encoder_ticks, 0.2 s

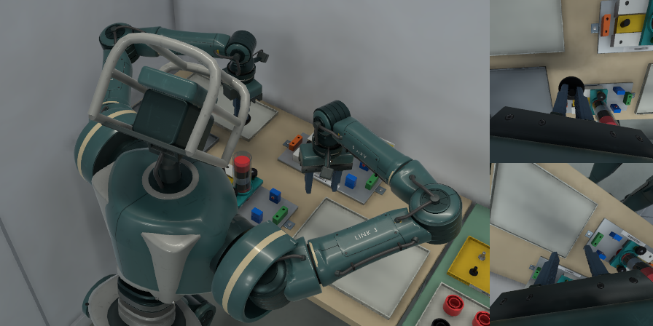R joints 110 32 -98 114 -73 87 28, 379 -88 164, -1 0 -100, -78 62 0, 49. L joints 102 53 -90 111 -81 96 -128, 421 218 164, 1 1 -100, -12 -99 -1, 15. Torso joints 369. Base. Camera -390 -606 1192, 49 49 -72, 71 -70 1
3301,2416,936,3340,1219,3033,2365,49,3204,2647,1028,3316,1130,3143,596,15,369,0,0,2048

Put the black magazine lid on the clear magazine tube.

3301,2416,935,3341,1218,3032,2366,49,3241,2594,1054,3397,1196,3153,633,9,370,0,0,2048
